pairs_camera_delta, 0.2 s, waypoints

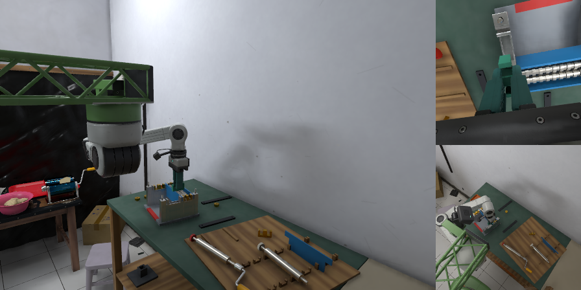R -169 169 1111, -3 98 21, -54 -19 82, 14. Base. Camera 569, 4 -98 -21

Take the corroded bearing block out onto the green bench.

position x=+42 y=-10 z=+20 rotation rx=+0.0 ry=-0.1 rz=+0.0 grip=-14 | base forward=+0 left=+0 turn_left=+0.0
